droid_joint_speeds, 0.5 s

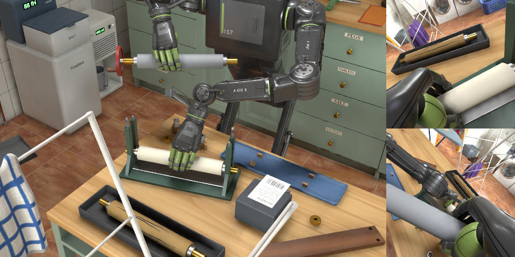R joints 112 58 -92 130 90 -61 55, 386 -104 277, -11 22 -97, 89 45 0, 30, tips 15 24 124, 20 70 125, 4 68 125, -13 67 121, -27 72 109. L joints 78 17 -95 85 41 -66 94, 580 -11 59, 4 -21 -98, -99 -15 -1, 37, tips 14 -21 124, 21 -73 125, 3 -72 125, -13 -72 122, -28 -74 109. Torso joints 403. Base. Camera 1578 539 1011, -72 -36 -59, -44 90 0

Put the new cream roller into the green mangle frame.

[0.00, 0.00, 0.00, -0.01, 0.00, 0.00, -0.01, 0.84, 0.000, -0.003, 0.001, 0.000, 0.000, 0.000, 0.000, 0.000, 0.000, 0.000, 0.000, 0.000, 0.000, 0.000, 0.000, 0.00, 0.00, 0.00, -0.01, 0.00, 0.01, -0.01, 0.38, 0.000, 0.055, 0.008, 0.000, -0.043, 0.003, 0.001, -0.034, 0.001, 0.001, -0.028, 0.001, 0.000, -0.020, 0.000, 0.000, 0.000, 0.000, 0.000]
